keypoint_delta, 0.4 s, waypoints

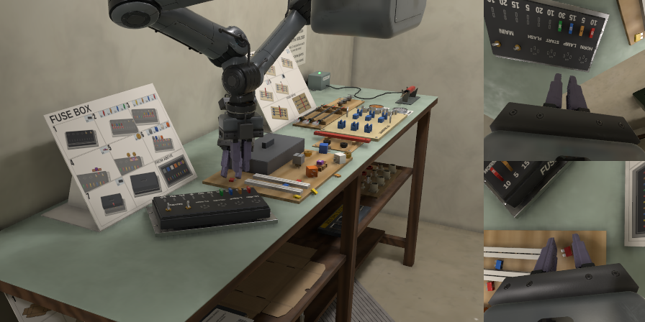R -24 613 1670, -14 84 -52, -95 3 31, 31. L 2 497 1410, 0 100 0, 96 0 27, 14. Base. Camera 649, 0 33 95, 100 -1 0

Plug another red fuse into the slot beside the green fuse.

R501474481492517528530532566 L500500500 B500500500
